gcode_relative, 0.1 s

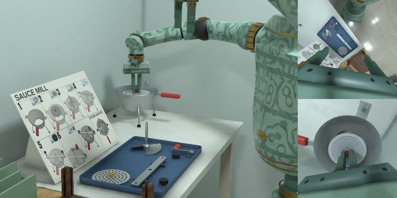R 421 -647 138, -1 0 -100, 100 -8 -1, 11. L 410 -35 472, 0 0 -100, 0 100 0, 110. Base. Camera 841 1306 612, -23 -94 -25, -97 23 1

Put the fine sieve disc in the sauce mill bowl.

T1 G91 G1 X-0.4 Y0.1 Z-13.8 A0.0 B0.0 C0.0 S0.0
